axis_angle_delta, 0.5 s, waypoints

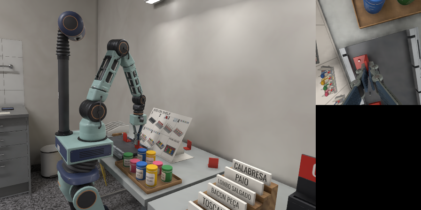R 358 93 937, 0 1 -100, -100 1 0, 4. Base. Camera -341 -1060 1382, 59 80 -14, 81 -59 5

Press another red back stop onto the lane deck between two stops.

position: -0.1 0.0 0.6; rotation: -0.71 0.44 0.56 0.1; gripper: 1.8
